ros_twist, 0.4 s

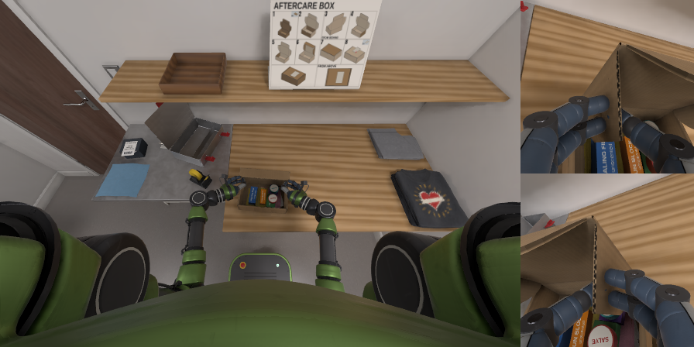R 485 -137 192, 83 25 -50, 10 -95 -30, 0, tips 0 -10 144, 12 6 145, -12 7 144. L 507 99 192, 77 -39 -50, -27 -92 30, 0, tips 0 9 145, 12 -6 145, -12 -7 145. Base. Head 0 60. Camera 99 0 966, 50 0 -87, 0 -100 0

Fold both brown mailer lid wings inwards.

right_twist: {linear: {x: -0.059, y: 0.004, z: -0.059}, angular: {x: -0.02, y: -0.50, z: 0.02}}
right_gripper: {position: 0.000}
right_thumb: {thumb_x: 0.000, thumb_y: 0.000, thumb_z: 0.000}
right_index: {index_x: 0.000, index_y: 0.000, index_z: 0.000}
right_middle: {middle_x: 0.000, middle_y: 0.000, middle_z: 0.000}
left_twist: {linear: {x: -0.060, y: 0.005, z: -0.059}, angular: {x: -0.07, y: -0.50, z: -0.02}}
left_gripper: {position: 0.000}
left_thumb: {thumb_x: 0.000, thumb_y: 0.000, thumb_z: 0.000}
left_index: {index_x: 0.000, index_y: 0.000, index_z: 0.000}
left_middle: {middle_x: 0.000, middle_y: 0.000, middle_z: 0.000}
cmd_vel: {linear: {x: 0.000, y: 0.000}, angular: {z: 0.000}}
head: {pan: 0.00, tilt: 0.00}
